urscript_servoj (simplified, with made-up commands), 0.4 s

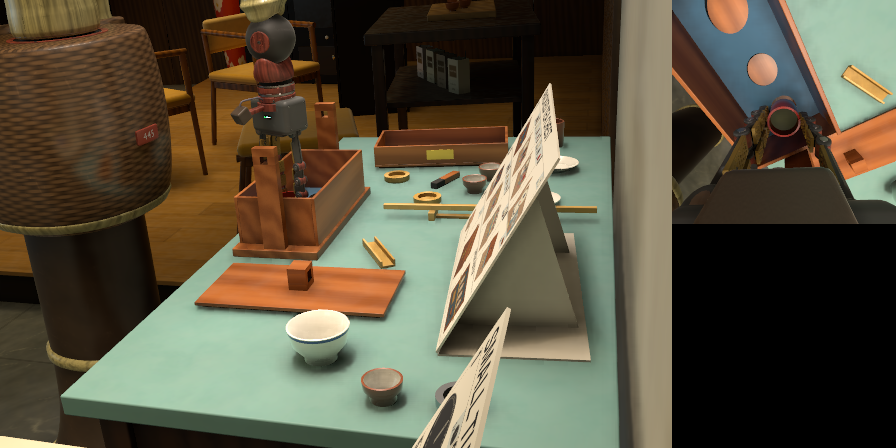R joints -3 34 42 98 1 6 -69, 472 27 870, 0 0 -100, 95 -32 0, 48. Torso joints 427. Base. Camera 1141 -1124 1313, -42 84 -35, 90 42 -9
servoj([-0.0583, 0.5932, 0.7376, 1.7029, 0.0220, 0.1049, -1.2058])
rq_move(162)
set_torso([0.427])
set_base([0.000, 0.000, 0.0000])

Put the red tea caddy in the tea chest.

servoj([-0.0586, 0.6432, 0.7519, 1.6639, 0.0296, 0.0756, -1.2130])
rq_move(176)
